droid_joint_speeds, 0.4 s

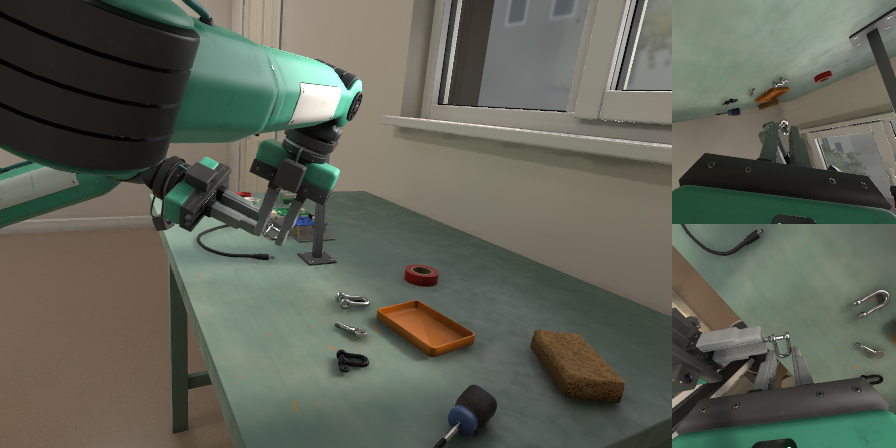R joints 68 31 -69 70 -92 95 -9, 669 -198 117, -23 23 -95, 67 -67 -32, 23. L joints 22 -8 -32 89 20 -44 135, 667 -153 122, 66 -66 -36, 74 48 47, 16. Torso joints 677. Camera 356 -724 301, 61 75 -26, 78 -62 8

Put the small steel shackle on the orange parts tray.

[0.00, 0.00, 0.00, 0.00, 0.00, 0.00, 0.00, 1.00, 0.02, 0.04, -0.04, 0.00, 0.01, 0.01, 1.22, 1.00, 0.000]
